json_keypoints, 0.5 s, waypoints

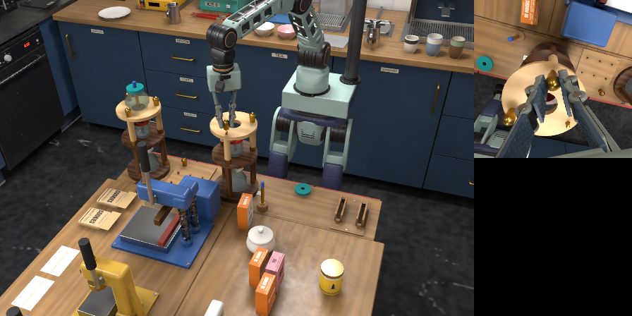R 577 -142 332, 0 0 -100, 52 -86 0, 20. Base. Camera 1775 402 1172, -74 -31 -60, -37 93 -3
{"arm": {"points": [576.9, -142.0, 451.8, 566.9, -124.9, 331.8, 587.4, -159.1, 331.9]}, "base": [0.0, 0.0, 0.000]}

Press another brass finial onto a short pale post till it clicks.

{"arm": {"points": [578.0, -141.6, 438.6, 573.3, -133.0, 318.5, 583.6, -150.2, 318.6]}, "base": [0.3, -0.1, 0.000]}
